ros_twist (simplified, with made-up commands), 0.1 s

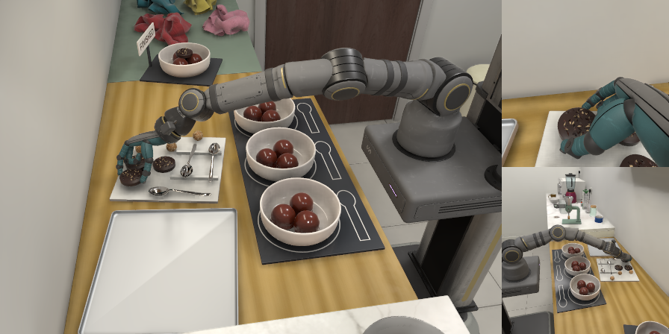R 766 16 37, 36 53 -77, 82 -57 0, 33, tips 13 6 105, 13 67 106, 5 37 55. Base. Camera 623 815 697, -12 -76 -64, -99 16 0

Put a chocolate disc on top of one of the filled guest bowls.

twist: {linear: {x: -0.180, y: 0.094, z: 0.050}, angular: {x: 0.00, y: 0.00, z: 0.66}}
gripper: {position: 0.019}
thumb: {thumb_x: 0.000, thumb_y: 0.000, thumb_z: 0.000}
index: {index_x: 0.000, index_y: 0.000, index_z: 0.000}
middle: {middle_x: 0.000, middle_y: 0.000, middle_z: 0.000}
cmd_vel: {linear: {x: 0.000, y: 0.000}, angular: {z: 0.00}}
